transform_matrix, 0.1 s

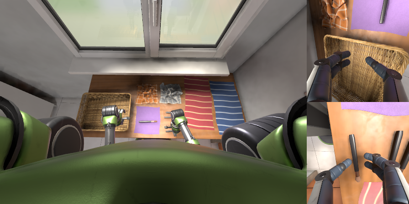R 223 -167 48, 3 1 -100, 100 9 3, 29, tips 0 -24 145, 12 23 146, -12 23 146. L 310 236 161, 45 -4 -89, -89 -1 -45, 36, tips 0 27 146, 12 -26 146, -12 -26 146. Base. Head 0 69. Camera 86 0 1027, 36 0 -93, 0 -100 0
right matrix: -0.093 0.995 0.030 0.223 0.996 0.092 0.007 -0.167 0.004 0.030 -1.000 0.048; gripper: 0.029; thumb: 0.000 -0.024 0.145; index: 0.012 0.023 0.146; middle: -0.012 0.023 0.146
left matrix: -0.011 -0.893 0.450 0.310 -0.999 -0.009 -0.044 0.236 0.044 -0.450 -0.892 0.161; gripper: 0.036; thumb: 0.000 0.027 0.146; index: 0.012 -0.026 0.146; middle: -0.012 -0.026 0.146
base: 0.000 0.000 0.000
head: -0.001 1.200

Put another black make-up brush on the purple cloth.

right matrix: -0.101 0.995 0.003 0.212 0.995 0.101 -0.002 -0.191 -0.002 0.003 -1.000 0.037
left matrix: -0.011 -0.893 0.450 0.310 -0.999 -0.009 -0.044 0.236 0.043 -0.450 -0.892 0.161
